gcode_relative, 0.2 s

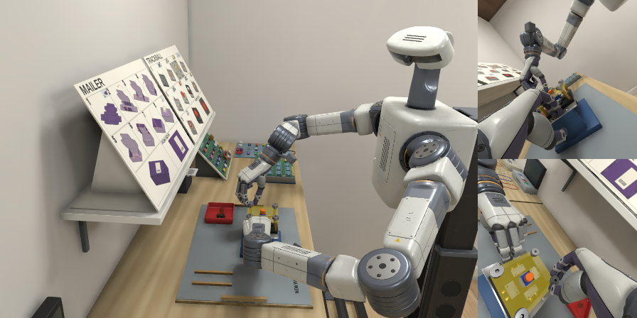R 507 -20 997, 0 1 -100, 91 42 0, 12, tips 15 33 125, 24 59 126, 7 61 125, -10 43 56, -22 42 51. L 468 103 936, 2 -59 -81, -1 81 -59, 26, tips 15 -26 124, 24 -67 125, 6 -67 125, -10 -40 66, -22 -39 59. Base. Camera 471 1118 1579, 6 -93 -36, -100 -8 2

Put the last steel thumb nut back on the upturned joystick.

T1 G91 G1 X0.0 Y0.0 Z0.0 A0.0 B0.0 C0.0 S0.0
T1 M100 (thumb) -0.3 -5.0 1.4
T1 M100 (index) 0.6 2.8 0.7
T1 M100 (middle) -0.2 2.0 0.4
T2 G91 G1 X0.0 Y0.0 Z0.0 A0.0 B0.0 C0.0 S11.6
